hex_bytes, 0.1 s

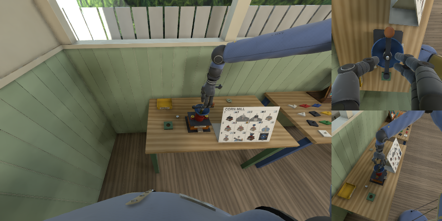R 288 582 607, 0 100 1, 4 1 -100, 40, tips 0 -32 177, 15 31 178, -15 31 178. Base. Camera 1615, 0 74 67, 100 0 0

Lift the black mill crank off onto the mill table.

80180185B800800800CDC800800800800800800800800800800800800
